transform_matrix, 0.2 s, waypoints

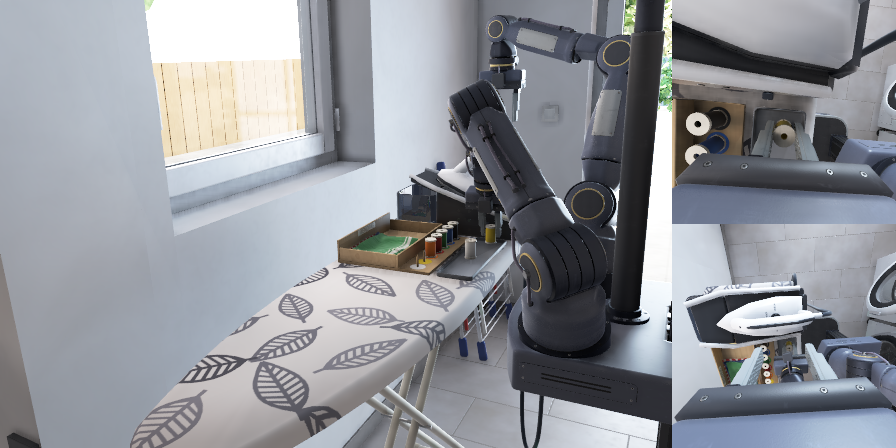R 323 -395 1245, 0 0 -100, -100 -1 0, 60. L 311 -275 961, 0 -25 -97, -100 -1 0, 27. Base. Camera -86 1187 1399, 49 -83 -26, -87 -50 -5
right matrix: 0.010 -1.000 -0.002 0.323 -1.000 -0.010 -0.004 -0.395 0.004 0.002 -1.000 1.245; gripper: 0.060
left matrix: 0.009 -1.000 -0.001 0.311 -0.967 -0.008 -0.255 -0.275 0.255 0.003 -0.967 0.961; gripper: 0.027
base: 0.000 0.000 0.000

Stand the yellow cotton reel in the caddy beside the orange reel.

left matrix: 0.008 -1.000 -0.001 0.312 -0.967 -0.008 -0.255 -0.272 0.255 0.003 -0.967 0.982; gripper: 0.024
